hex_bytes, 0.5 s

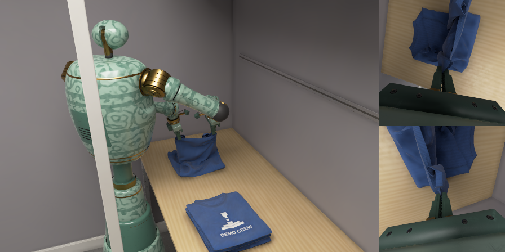R 100 858 1826, 5 96 26, -32 -23 92, 3. L -97 855 1768, 15 95 29, 32 23 -92, 4. Base. Camera 1072, -2 41 91, 100 4 0

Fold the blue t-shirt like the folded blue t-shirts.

8027FF802800800800FD6800800800800800800FFF804804800
